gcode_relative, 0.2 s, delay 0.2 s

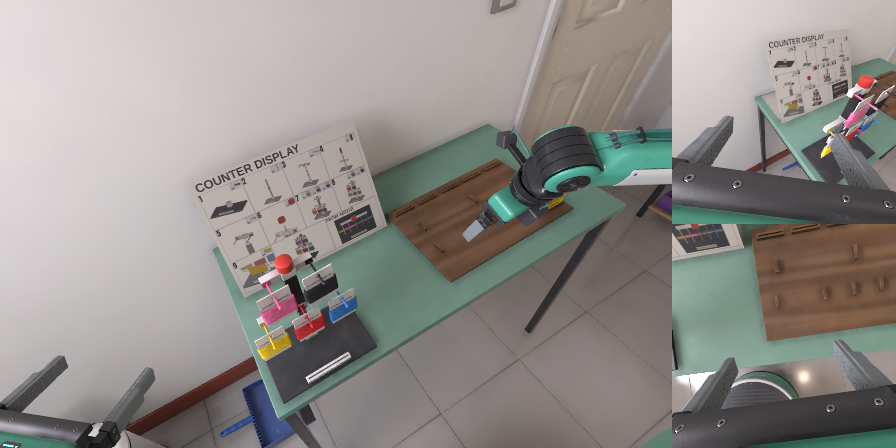R 510 -255 985, 36 3 -93, 10 -100 0, 108. L 479 409 1101, 79 -46 -40, -53 -84 -9, 110. Base. Camera 196 164 1515, 64 -21 -74, -42 -90 -11

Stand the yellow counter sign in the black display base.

T1 G91 G1 X5.5 Y-56.2 Z-11.2 A0.6 B-0.3 C-0.3 S107.8
